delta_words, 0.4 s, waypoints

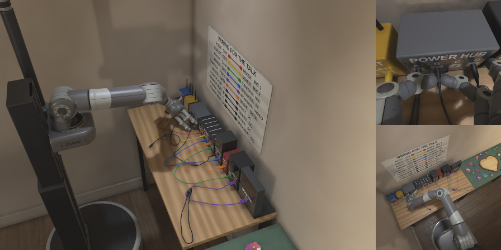R -5 1338 1695, 69 71 17, 22 2 -98, 3, tips 0 -14 157, 30 95 176, 0 13 162, -30 96 176. Base. Camera 1382, -1 64 77, 100 1 0

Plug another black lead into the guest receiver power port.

R right 1 down 1 tipaway 0 open 12t500493501i500529482m500506497r500525485 B500500500
